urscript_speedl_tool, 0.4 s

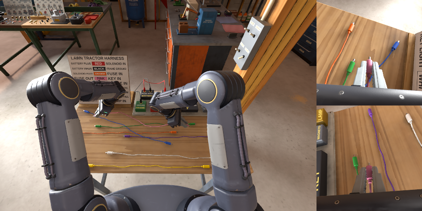R 145 627 415, 65 76 -3, -13 7 -99, 11. L -346 627 482, -65 76 -8, -21 -8 97, 11. Base. Head 0 49. Camera 692, 0 75 66, 100 0 0

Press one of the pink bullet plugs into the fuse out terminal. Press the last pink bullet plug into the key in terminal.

speedl(in_tool([0.064, -0.062, -0.109, -0.03, -0.57, 0.37]), a=5) # right
rq_move(254) # right
speedl(in_tool([-0.034, 0.009, -0.196, 0.02, -0.57, -0.38]), a=5) # left
rq_move(254) # left
set_base([0.000, 0.000, 0.000])
set_head([0.00, 0.00])
